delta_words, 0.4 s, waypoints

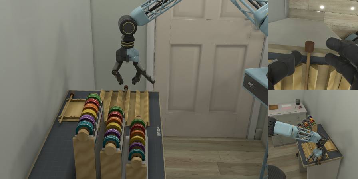R -31 680 1476, 0 100 0, 100 0 2, 41, tips 0 -33 176, 30 31 178, 0 31 178, -30 122 159. Base. Camera 727, 0 44 90, 100 0 0

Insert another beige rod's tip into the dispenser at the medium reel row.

R left 8 down 5 away 3 tipaway 0 close 9t500505500i500496500m500496500r500502498 B500500500
